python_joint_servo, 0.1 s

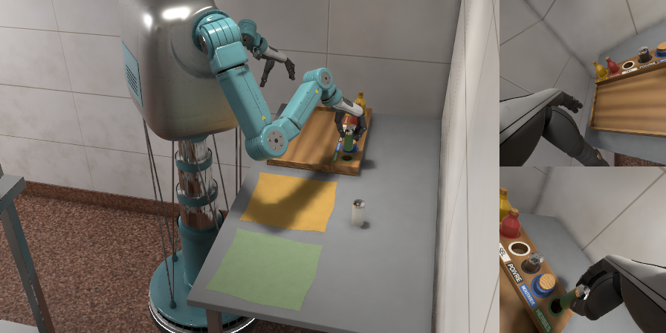R joints 9 32 -20 119 3 -89 53, 425 -290 129, 0 0 -100, 90 -43 0, 21, tips 15 29 124, 21 65 125, 3 64 125. L joints 10 10 -42 129 -13 -100 39, 360 80 167, 1 0 -100, -100 0 -1, 96, tips 15 12 123, 21 -106 124, 4 -106 125. Torso joints 456. Base. Camera -513 -1673 1147, 32 76 -57, 91 -42 -3
right.servo_j([0.150, 0.557, -0.350, 2.081, 0.059, -1.555, 0.928])
right.gripper.move(0.021)
right.move_thumb(0.015, 0.029, 0.124)
right.move_index(0.021, 0.065, 0.125)
right.move_middle(0.003, 0.064, 0.125)
left.servo_j([0.181, 0.176, -0.725, 2.257, -0.218, -1.752, 0.675])
left.gripper.move(0.096)
left.move_thumb(0.015, 0.012, 0.123)
left.move_index(0.021, -0.106, 0.124)
left.move_middle(0.004, -0.106, 0.125)
torso.move(0.456)
base.move(0.000, 0.000, 0.000)

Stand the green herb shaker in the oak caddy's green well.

right.servo_j([0.115, 0.546, -0.363, 2.029, 0.024, -1.475, 0.944])
right.gripper.move(0.006)
right.move_thumb(0.017, 0.054, 0.115)
right.move_index(0.020, 0.047, 0.119)
right.move_middle(0.004, 0.054, 0.121)
